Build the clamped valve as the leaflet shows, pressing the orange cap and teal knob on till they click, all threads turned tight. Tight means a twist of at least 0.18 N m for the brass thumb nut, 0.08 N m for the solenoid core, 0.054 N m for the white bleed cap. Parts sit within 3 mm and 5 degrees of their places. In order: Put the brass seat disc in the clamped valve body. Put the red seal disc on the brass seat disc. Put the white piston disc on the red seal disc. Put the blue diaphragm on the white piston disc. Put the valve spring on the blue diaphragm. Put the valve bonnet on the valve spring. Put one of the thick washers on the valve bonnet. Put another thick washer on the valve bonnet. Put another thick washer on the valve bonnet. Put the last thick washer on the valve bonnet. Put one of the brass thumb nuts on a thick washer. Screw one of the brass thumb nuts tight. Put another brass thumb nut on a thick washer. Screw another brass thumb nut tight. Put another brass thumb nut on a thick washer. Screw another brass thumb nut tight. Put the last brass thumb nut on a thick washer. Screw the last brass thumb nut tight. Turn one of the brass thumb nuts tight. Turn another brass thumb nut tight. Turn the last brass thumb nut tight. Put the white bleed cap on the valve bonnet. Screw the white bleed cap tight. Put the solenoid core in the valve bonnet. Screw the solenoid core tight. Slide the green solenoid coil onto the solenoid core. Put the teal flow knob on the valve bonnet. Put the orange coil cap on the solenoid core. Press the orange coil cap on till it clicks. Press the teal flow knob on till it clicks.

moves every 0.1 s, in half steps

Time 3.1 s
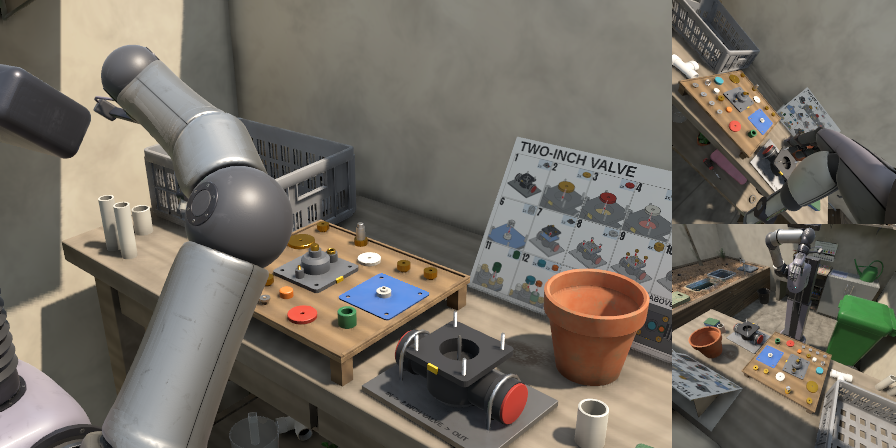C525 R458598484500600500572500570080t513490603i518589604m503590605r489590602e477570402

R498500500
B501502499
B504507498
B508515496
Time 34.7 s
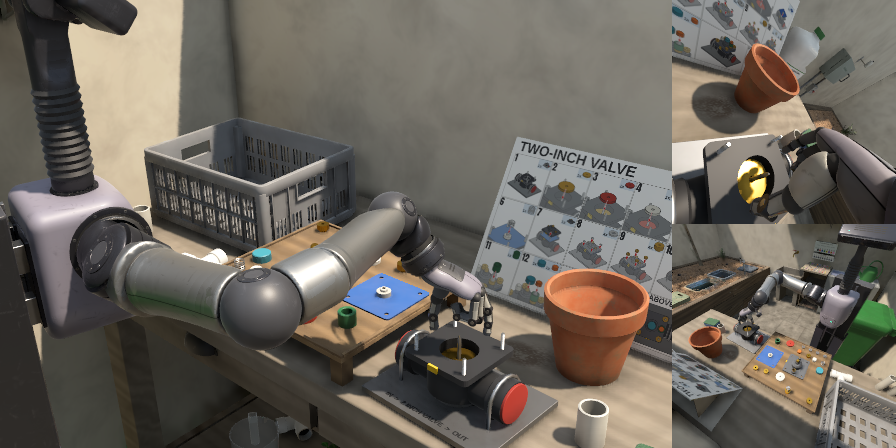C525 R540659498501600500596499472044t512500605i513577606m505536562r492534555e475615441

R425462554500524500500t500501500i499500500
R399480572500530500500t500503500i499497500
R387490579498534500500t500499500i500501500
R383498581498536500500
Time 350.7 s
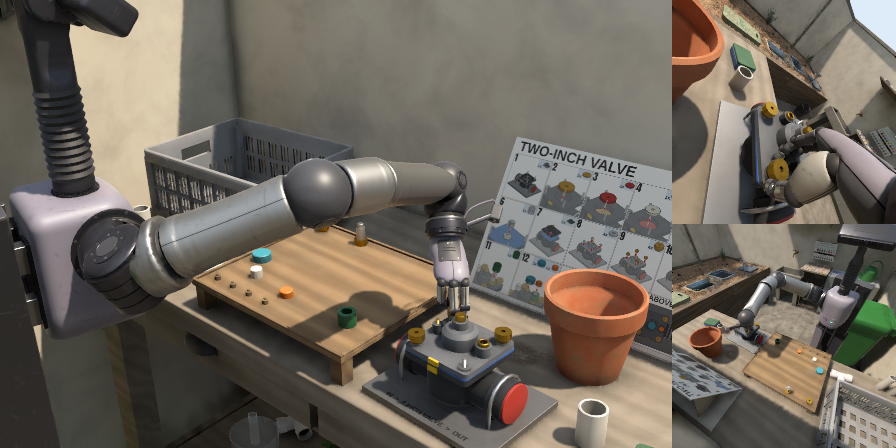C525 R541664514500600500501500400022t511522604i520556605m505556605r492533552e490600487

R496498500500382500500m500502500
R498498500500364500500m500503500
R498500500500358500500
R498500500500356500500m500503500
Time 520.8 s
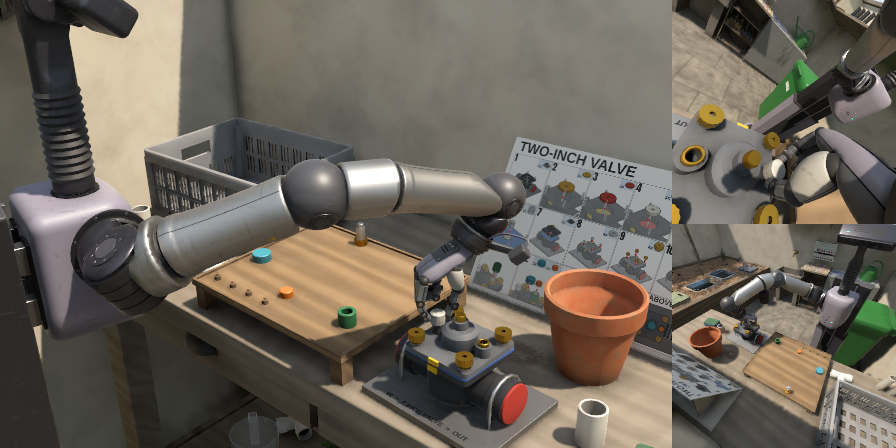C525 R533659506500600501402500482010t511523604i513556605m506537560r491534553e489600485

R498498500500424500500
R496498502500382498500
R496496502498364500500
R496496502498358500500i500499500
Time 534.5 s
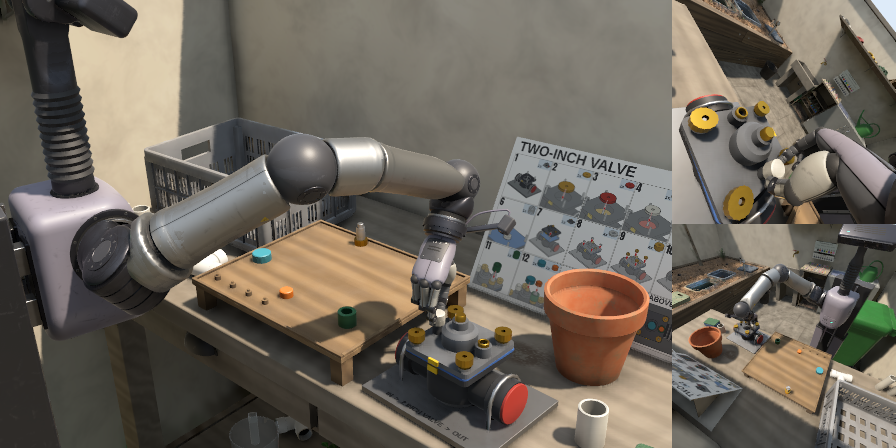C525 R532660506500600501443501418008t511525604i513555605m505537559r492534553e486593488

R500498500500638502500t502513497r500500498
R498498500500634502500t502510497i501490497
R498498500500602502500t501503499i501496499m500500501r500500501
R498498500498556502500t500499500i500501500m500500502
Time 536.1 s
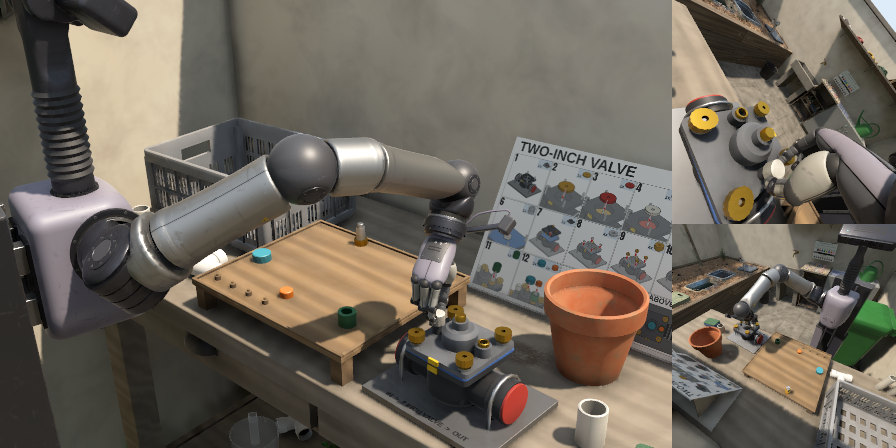C525 R532660506500600501443501418009t512524604i513555605m505537560r492534554e486593487

R500498502500638500500t502514496i502486496m500500497
R498498500500634502500t502510497i502489497r500500499e517536489
R498498500500602502500t501503499i501496499m500500501r500500501
R498498500500556502500t500499500i500501500
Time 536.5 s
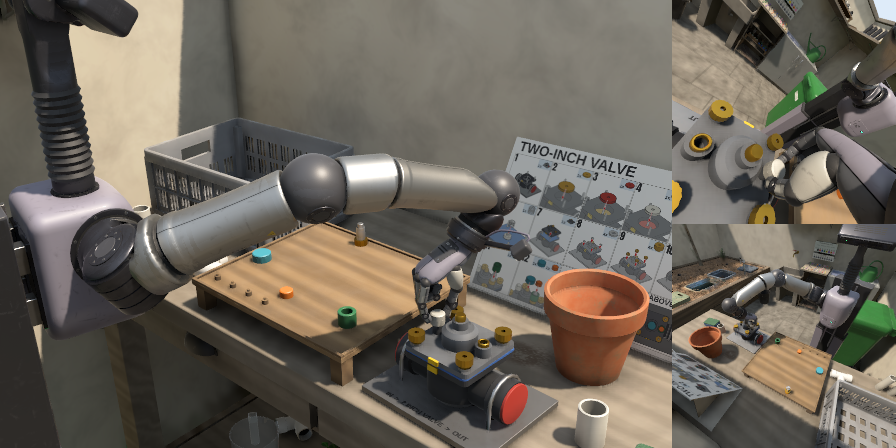C525 R533660506500600501405501468008t511525604i513555605m505537558r492534552e489599487

R498498500498484500500t500498500i500502500
R498498502500424500500
R496498502500382500500
R496496504500368500500
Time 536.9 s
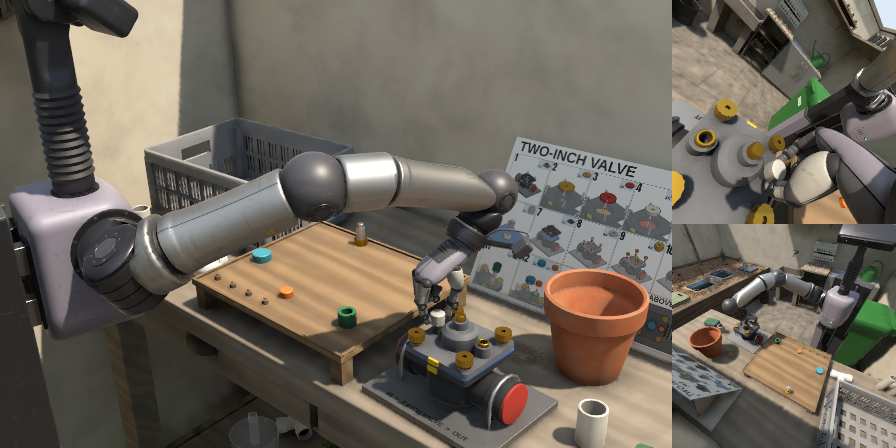C525 R533660506500600501411500454012t511522604i513557605m505537560r492534553e489597488

R496496502498386500500
R498496502498412500500
R498498502500436500500
R498498502500448500500
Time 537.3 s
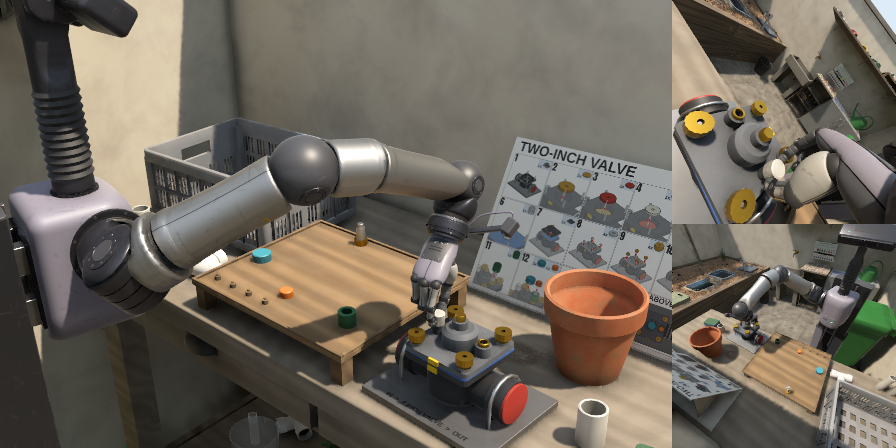C525 R532660506500600500447500415012t511522604i513557605m505537560r492534553e486592488

R496498500500452500500
R498498500500454498500
R498498502500466498500i499500500
R498498502t500499500
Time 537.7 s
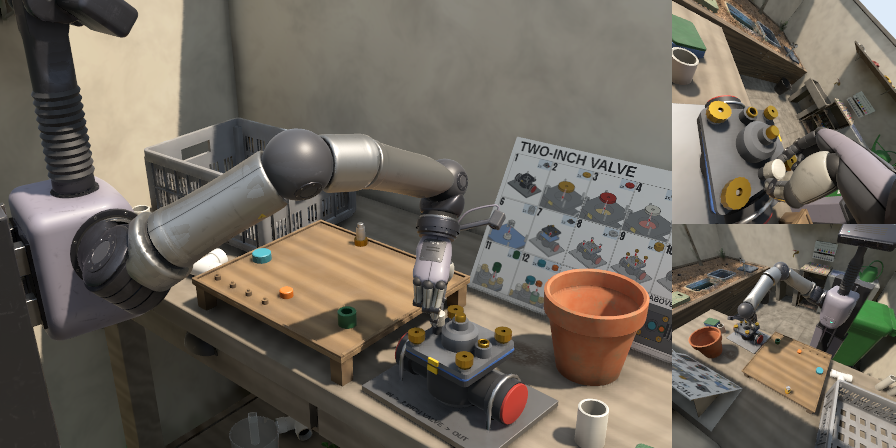C525 R532660506500600500470500405012t511522604i513557605m505537560r492534553e484589486

hold
hold
hold
R498498500500504500500t502503501i501496500m500500503r500500502
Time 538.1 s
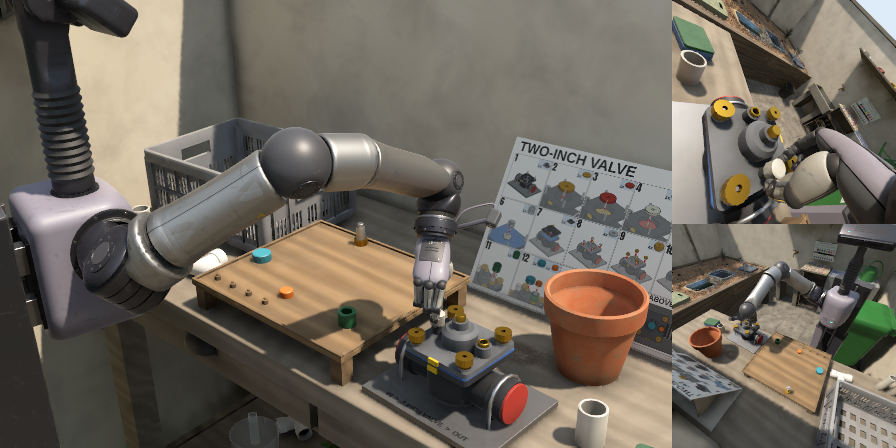C525 R532660506500600500473500404013t511522604i512557605m505537560r492534553e484589485

R498498500500512500500i501495500
R498498500500544500500t501504500i500499500
R498498502500582500500i500497499
R500498502500614502500t501508498i501492498m500500498r500500499
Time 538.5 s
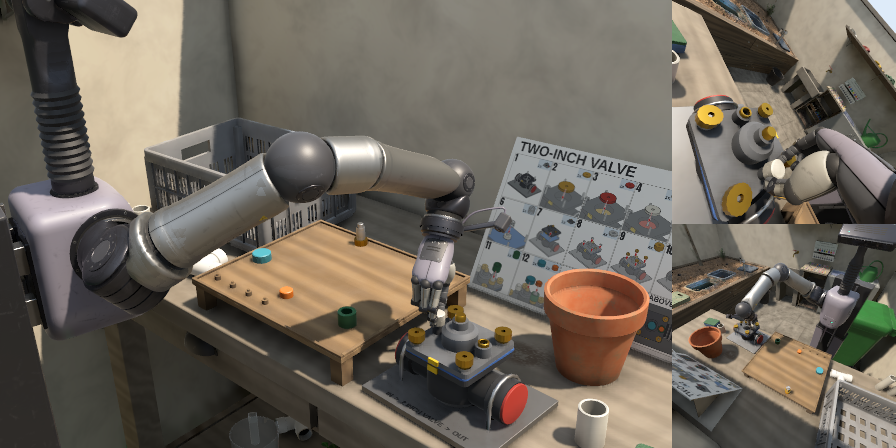C525 R532659506500600501456501410010t512523605i513556605m505537563r492534555e485591487

R500498502500632502500t502513496i502486496m500500497r500500497
R498498500500638502500t502513496
R498498500500634500500t501509497i501490497r500500499e519536485
R498498500500600502500t500503499i500497499m500500501r500500501
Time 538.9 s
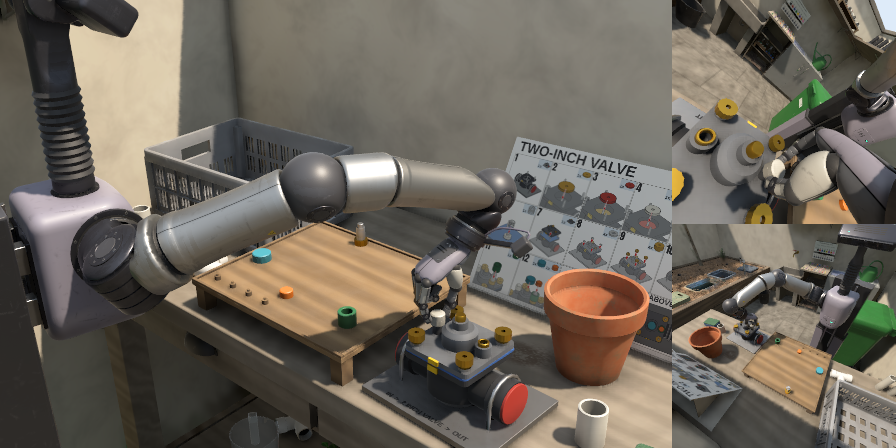C525 R533660506500600501405500468008t511524604i513555605m505537560r492534553e489598487

Rt500499500i500501500r500500502
R498498500500514500500t500498500i500503500
R498498502498482500500t500497500i500503500
R498498502500462500500t501498500
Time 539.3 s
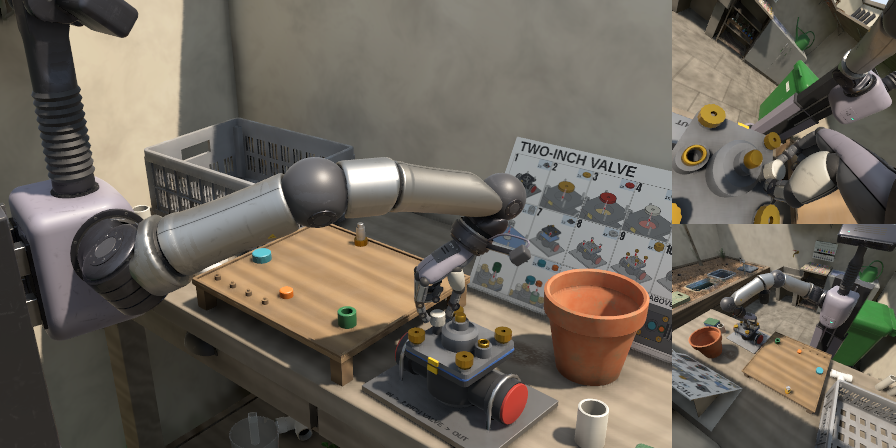C525 R533660506500600500402500478013t511522604i513558605m505537561r492534554e489599486

R496498502500454500500t501498500i500501500
R496498502500450500500m500500501r500500501
R496498500500446498500
R498498502500422498500
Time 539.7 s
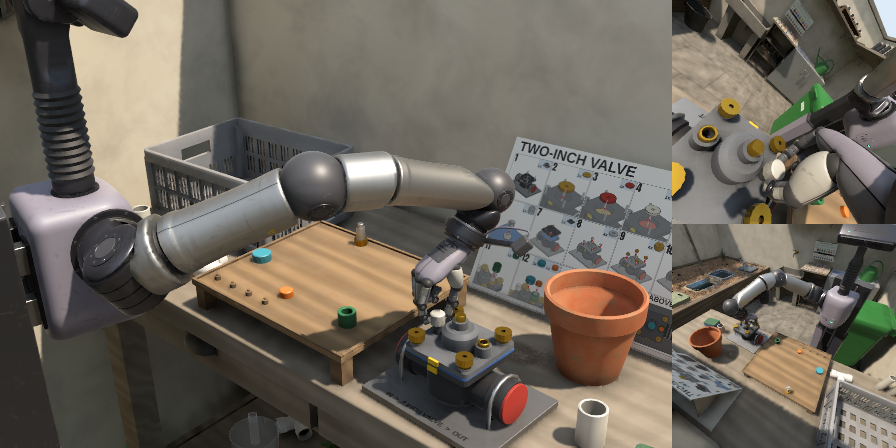C525 R533660506500600501410500456014t512521604i513558605m505537562r492534555e489598488

R498498502500396498500
R496496502500374500500e474450496
R496496502498372500500t501503500i500496500
R496496502498404500500t501504500
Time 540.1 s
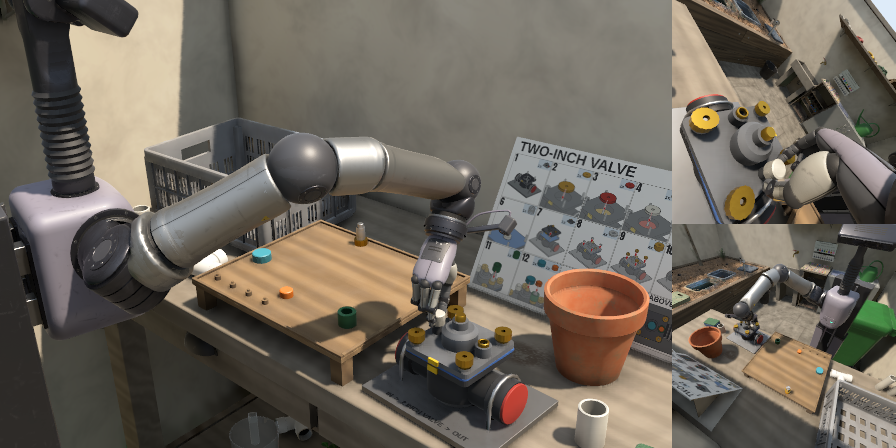C525 R532660506500600500456500410012t512522604i513557605m505537562r492534555e486592488

R496498502500452500500i500495500
R498498500500518500500t500503500i500501500
R500500500500574500500t500501500i500497499
R500500500500612500500t500505499i501493498m500500499r500500499
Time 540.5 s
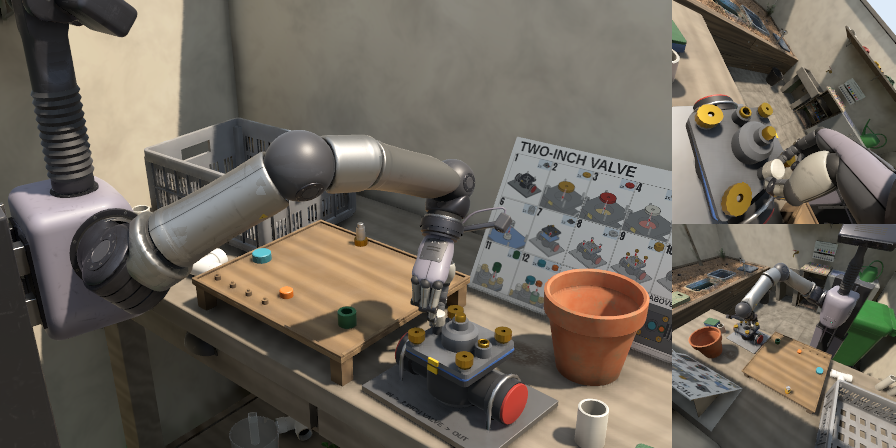C525 R532660506500600500450500414010t512523604i513556605m505537562r492534555e485590487

R500500502500632500500m500500497r500500497
R498498500500638500500t501507498i501492498
R498498500500634502500t501505499i501494499r500500499
R498498500500602502500t500502500i500498500m500500501r500500501
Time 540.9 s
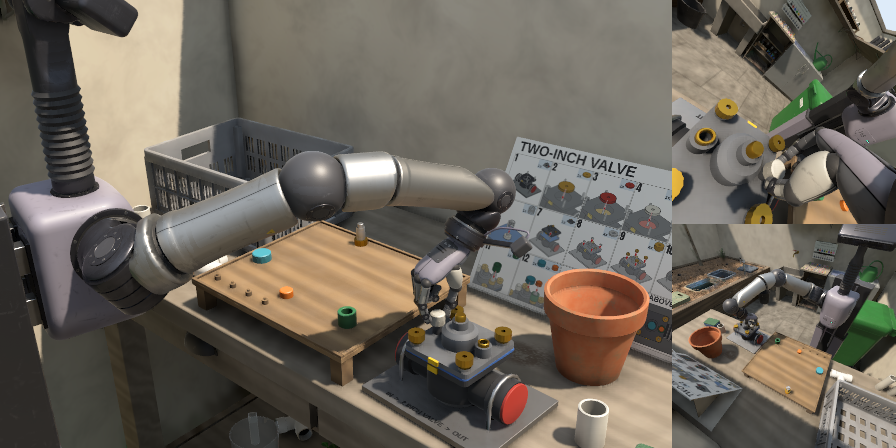C525 R533660506500600501405501468009t512524604i513555605m506537559r492534553e489598487

R498498500500556502500t500499500i500501500m500500502r500500502
R498498502500484500500t501498500i500503500e502506498
R498498502500424500500t501498500
R498498504500382498500e487470519
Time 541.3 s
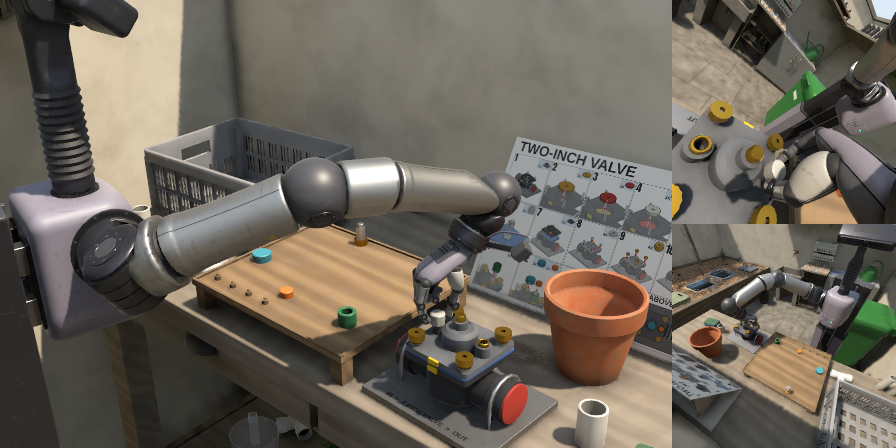C525 R533660506500600501407500462013t512522604i513558605m506537561r492534555e489599486

R496496502498364498500
R496496502498358498500m500500501
R496496500498366500500t501504500i500496500r500500501
R498498500500402500500t501505500i500495500
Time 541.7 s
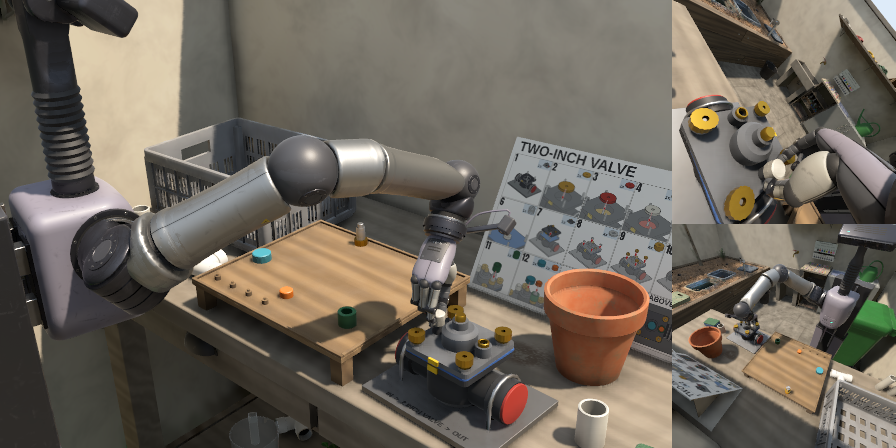C525 R532660506500600500456500410011t512523604i513557605m506537562r492534555e486592487

R498498502500452502500i500495500
R498498502500518500500t500503499i500497499
R498498502500574500500t500508498i501492498m500500499r500500498
R498498502500612500500t501513496i502487496m500500497
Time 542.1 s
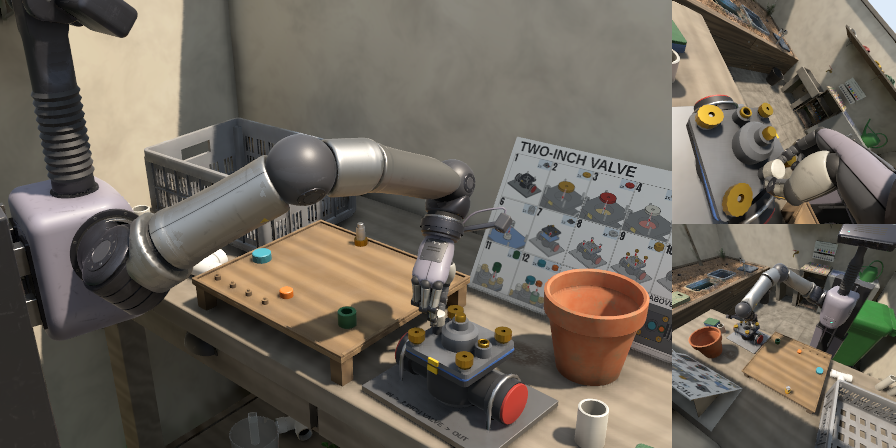C525 R532660506500600501450501414009t512524604i513555605m506537561r492534554e485591486

R498498502500632502500t501514496i502487496r500500497
R498498502500638502500t502514496i502486496m500500497
R498498500500634502500t501511497i501489497
R498498500500600502500t500503499i500496499m500500501r500500501
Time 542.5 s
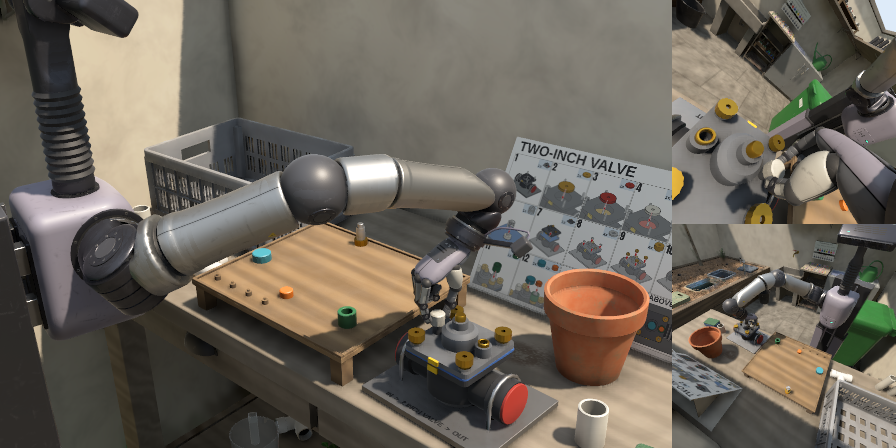C525 R533660506500600501405500468008t512524604i513555605m506537558r492534552e489599487

R498498500500560502500t500499500i500501500
R496498502500474500500t500498500i500503500
Rt501498500
Ri500502500
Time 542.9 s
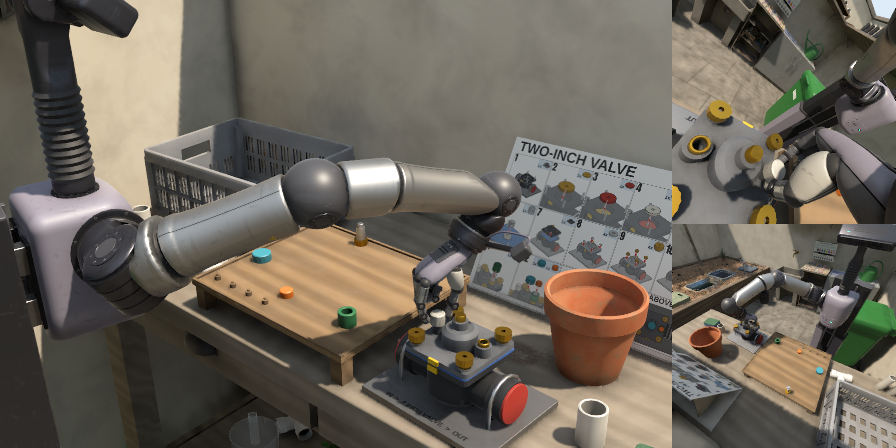C525 R532660506500600501406500467013t512522604i513557605m506537560r492534553e489600486

hold
Rt500499500m500500501r500500501
R498496498
R500494498t501499500m500500502r500500501
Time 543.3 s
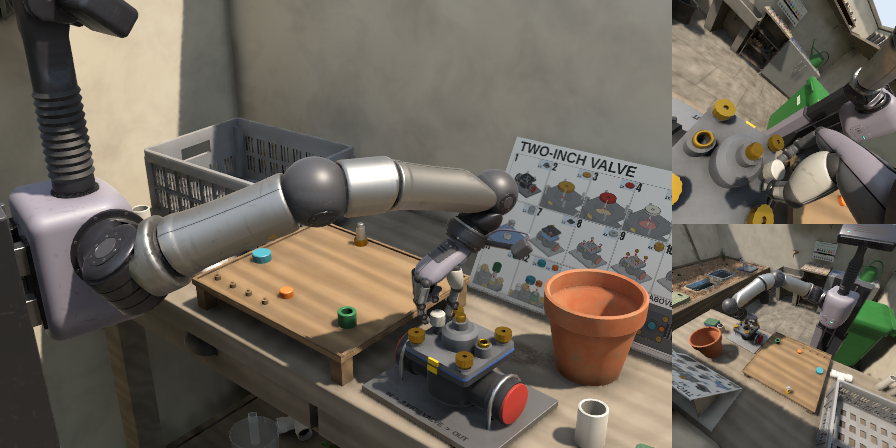C525 R532660506500600501407500463014t512521604i513558605m506537561r492534554e489599486

R500492498500488498500r500500501
R500492498500462498500
R498494500500434498500
R498496502498418498500
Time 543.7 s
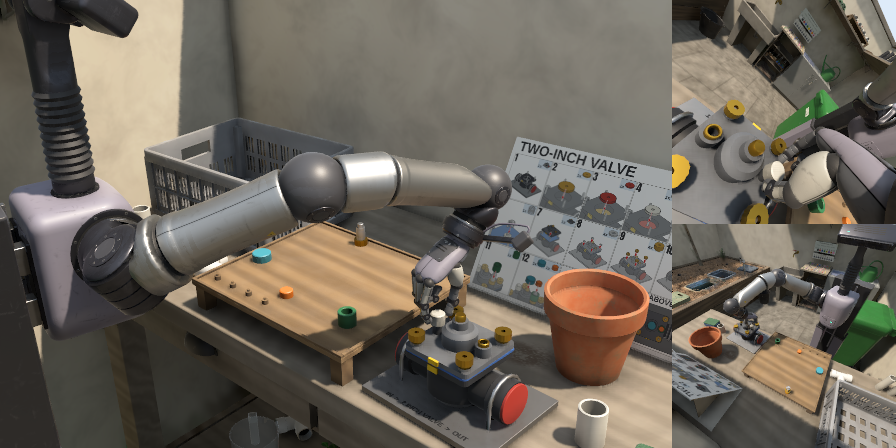C525 R533659506500600501416501445014t513520604i513558605m506537562r492534555e489598486

R498498502498422500500
R498498502498446500500
hold
hold
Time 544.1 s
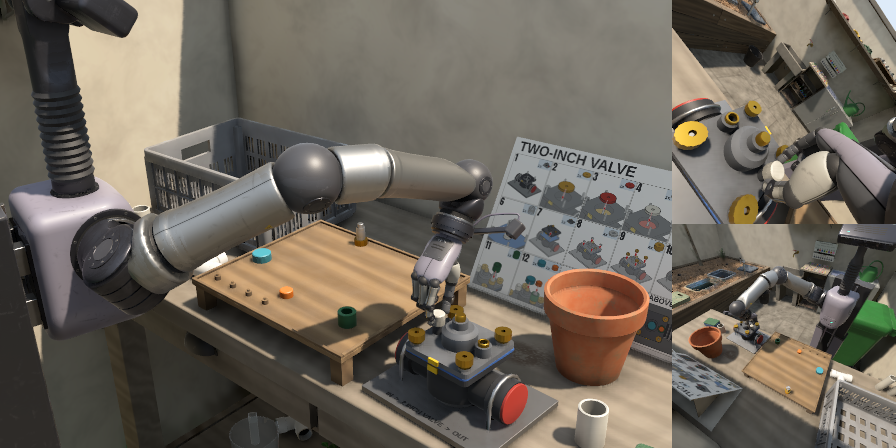C525 R533659506500600500436500424014t513520604i513558605m506537562r492534555e487595487

hold
hold
hold
hold
R496498500
R496500500
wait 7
Rt500504500i500495500
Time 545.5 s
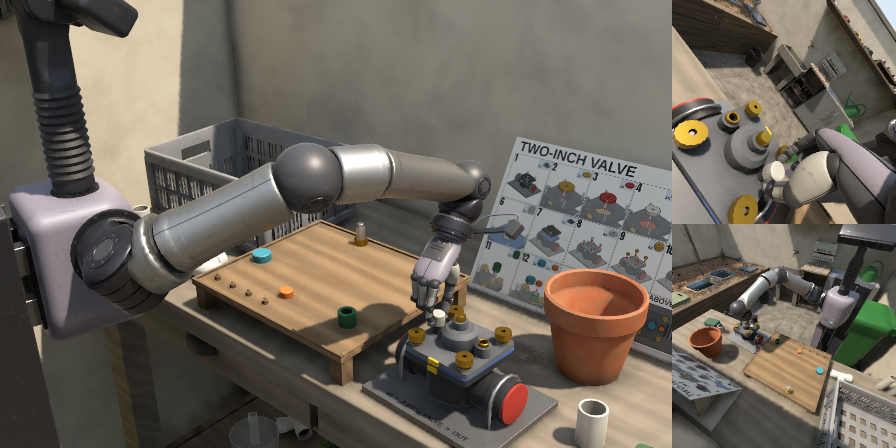C525 R533659506500600500436500423014t513520604i513558605m506537562r492534555e487595486

hold
Rt500504500i500494500
Rt500503499i501495498
Rt501514496i502485495m500500499r500500499
Rt502524491i504476490m500500497r500500498
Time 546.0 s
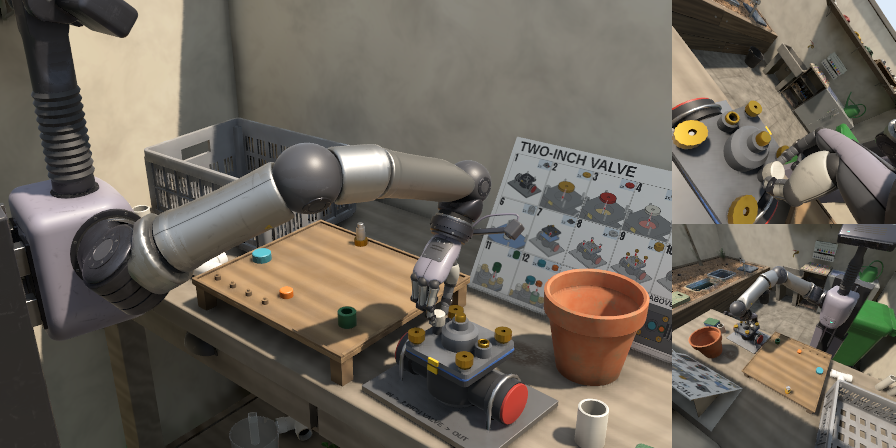C525 R533659506500600500436500423009t513524604i513554605m506537561r492534555e487595486

R498498502500506500500t503527489i505474488
R498498502500516500500m500500497r500500498
R498498502500526500500t503523491i502477490m500500497r500500498
R496498502500534500500t502515496i502485495r500500498
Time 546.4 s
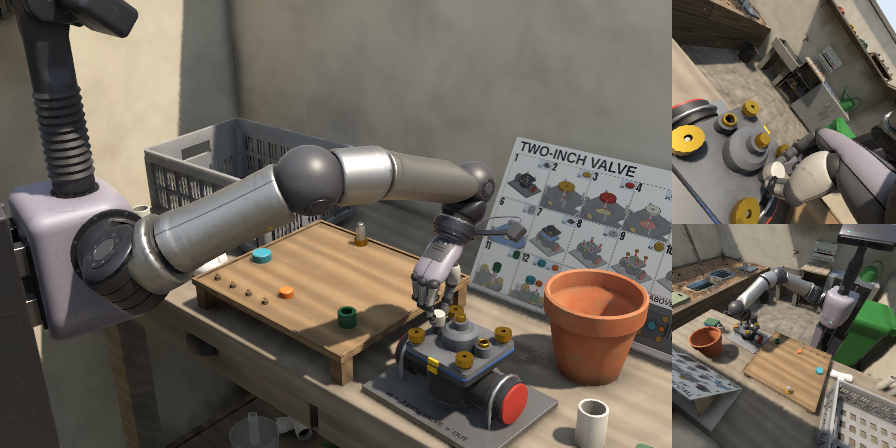C525 R533659506500600500431500427008t513524604i513553605m506537558r492534552e487595487

R496498502500536500500t502511497i502488497m500500497r500500498
R496498502500538500500i501488496r500500498
R498498502500538500500m500500498r500500498
R498498502500538500500m500500498r500500498
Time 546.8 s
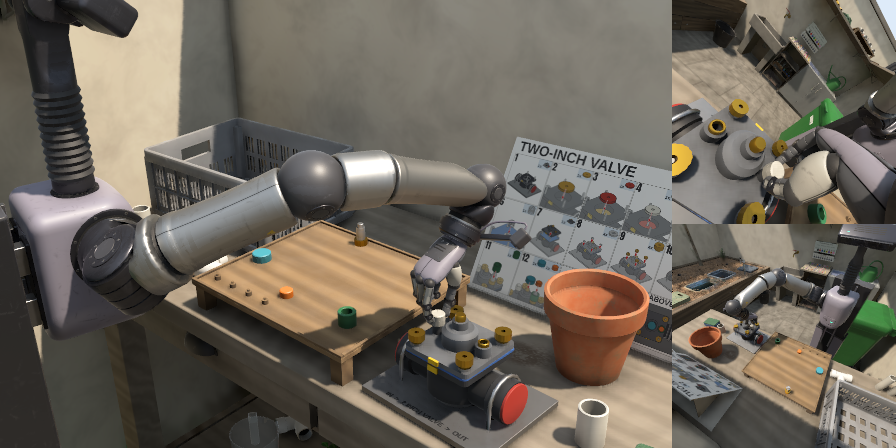C525 R533659506500600500417500444009t513524604i513553605m506537555r492534550e488597487

R498498502502536500500
R498498500502536500500t501513496i501487495m500501498r500501498
R498498500500530500500t502514496i502486495
R498498502500520500500
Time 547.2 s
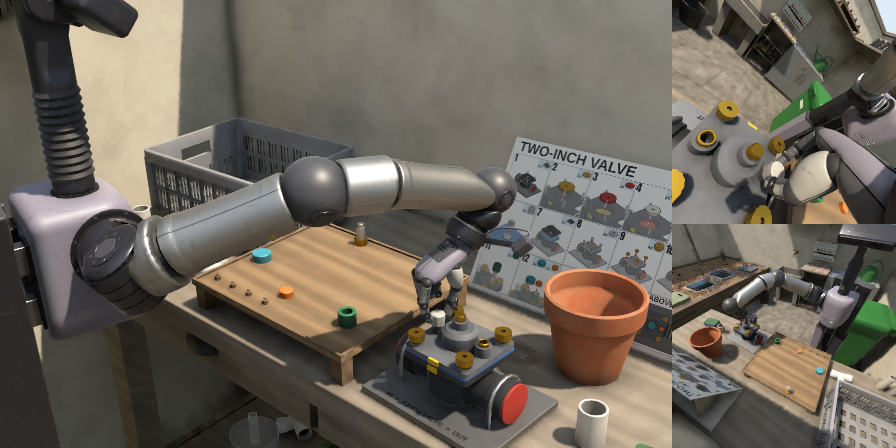C525 R533659506500600501408500461009t513524604i513554605m506538553r492535548e489599486

Rt502515495i503485495r500501499
hold
Rt502516495i502484494
Ri502483494
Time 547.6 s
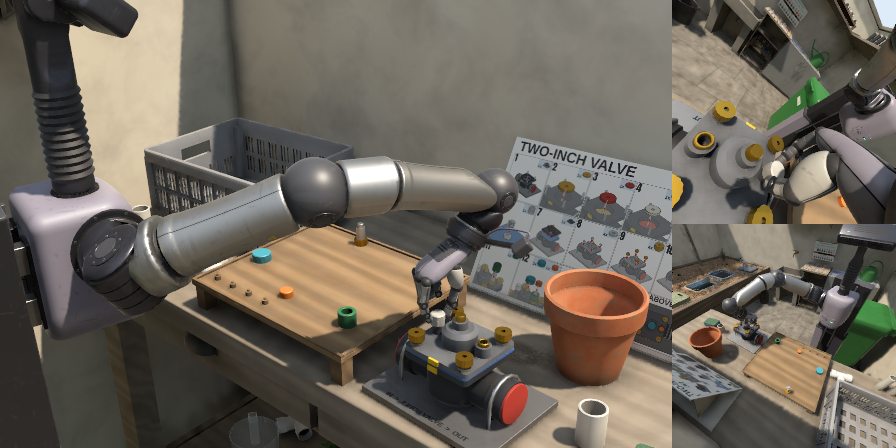C525 R533659506500600501407500463009t513524604i513554605m506538553r492536547e489599486

Rt502517495
Rt501509498i501491498
R498498500t500500499i500501500
Rt500498500i500501500
Rt500497500i500503500
hold
Ri500501500
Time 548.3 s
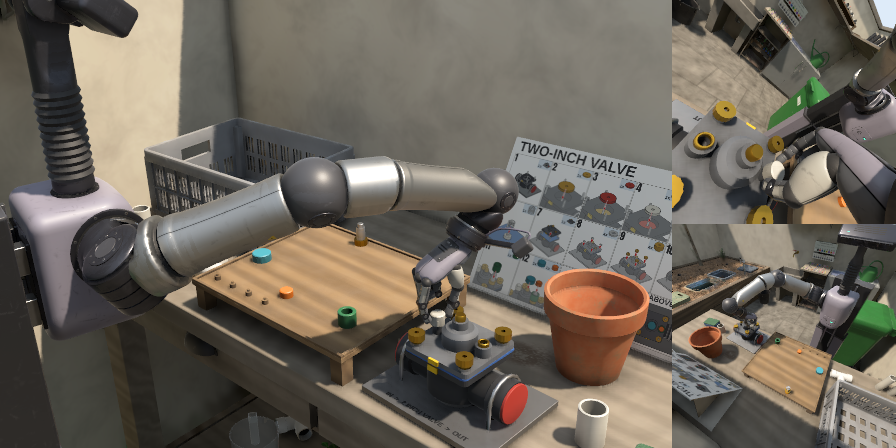C525 R533659506500600501407500463014t513521604i514557605m506538553r492536547e489599486

R496498500500482500500i500501500m500499503r500499502
R496498500500450498500m500499506r500499504
R496498502500418498500i499501500m500498506r500499505e487470511
R498496502498398498500m499499506r500499505
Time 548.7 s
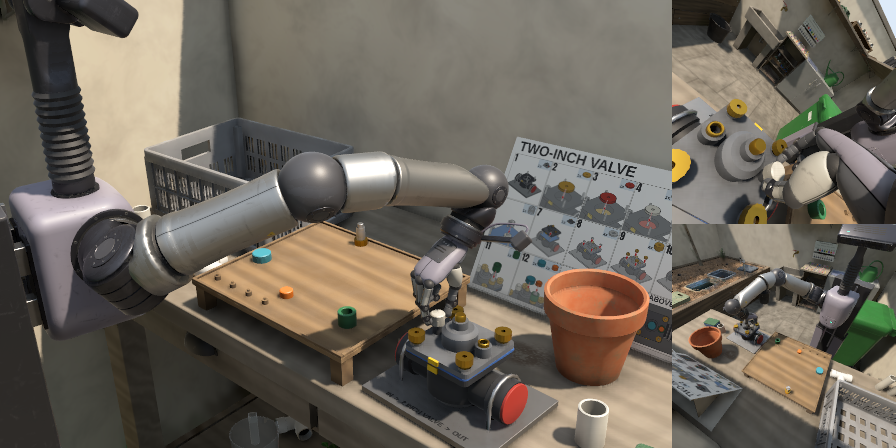C525 R533659506500600501420501440013t513521604i513558605m506536558r492535551e488597486

R498496502498390498500r500499504
R498496500498388500500t500499500r500499503
R498498502500404500500m500501502
R498498502500436500500r500500501
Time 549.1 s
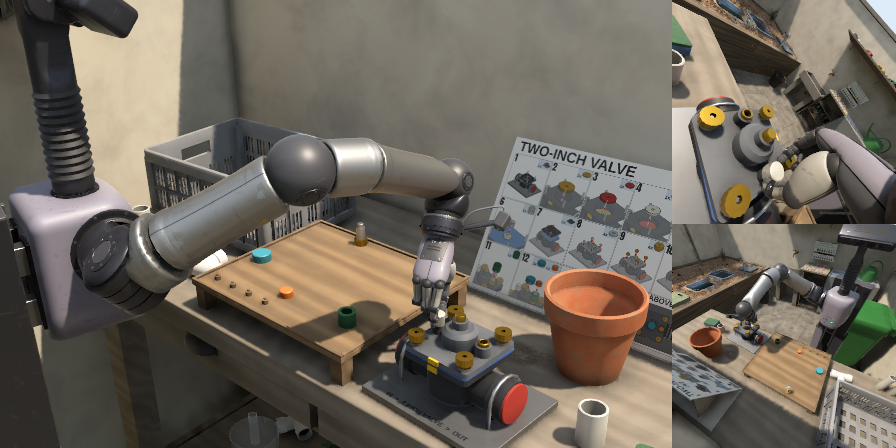C525 R533659506500600501464501407014t513520604i513558606m505536562r492534555e485591485

Rr500500501
hold
hold
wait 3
R498498502500502500500t500504501i500494500
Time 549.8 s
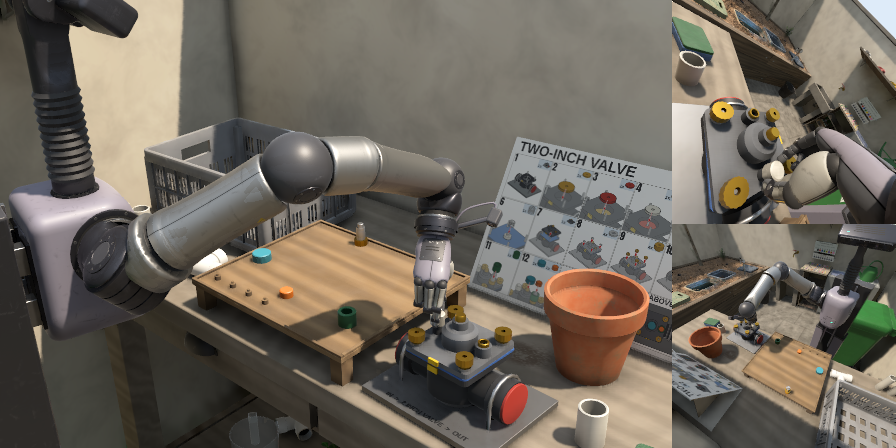C525 R533659506500600501473501404015t513520604i513558606m505537562r492534555e484590484

R498498502500512500500
R498498502500544500500t500504500
R498498502500582500500i500496499
R498500502500614500500t500508497i501491497m500500499r500500499
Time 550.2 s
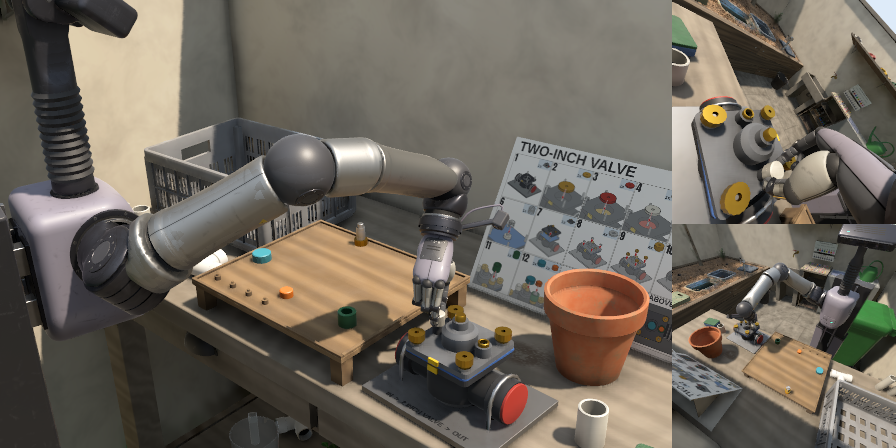C525 R533659506500600501456501410010t513522605i513555606m505537562r492534555e485592485

R498500502500632502500t501513496i502487495m500500497r500500497
R498498502500638502500t501514496i502486495
R498498500500634502500t501510498i502489497r500500499
R498496500500600502500t500503499i500497499m500500501r500500501
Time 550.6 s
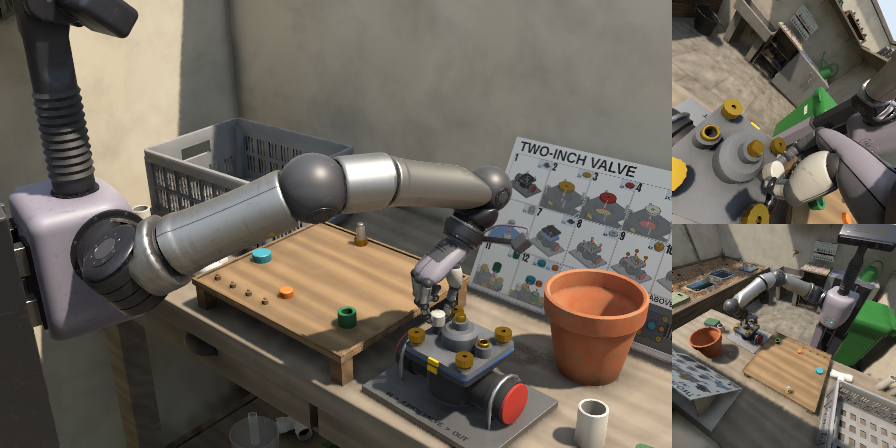C525 R533659506500600501408501460009t512524604i513554605m505537560r492534553e489599486

R498496500500556500500t500499500i500501500m500500502r500500502
R498498500500484500500t500497500i500502500
R498498502500424498500t501497500i500503500
R498498504500382498500e487466523
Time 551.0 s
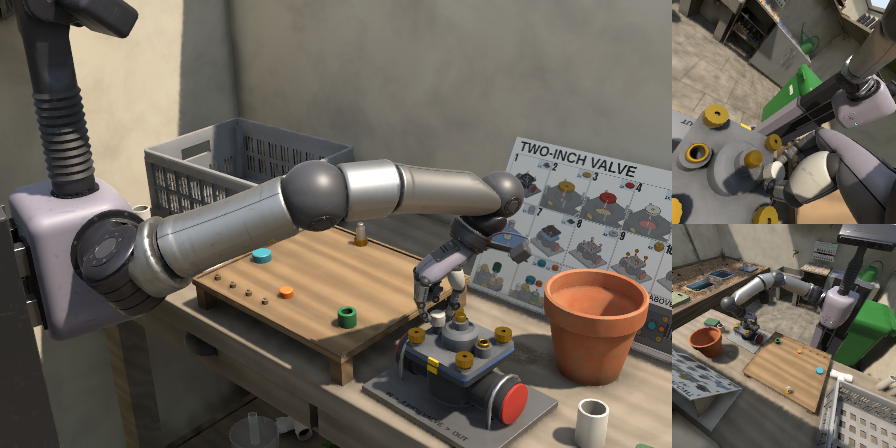C525 R533659506501600501405501470013t512521604i513556605m505537562r492534555e489599485

R498498504498364498500t500499500
R498496502498358500500i500501500
R496496500498366500500t500504500i500496500m500500501r500500501
R498496500498402500500t500505500i500495500
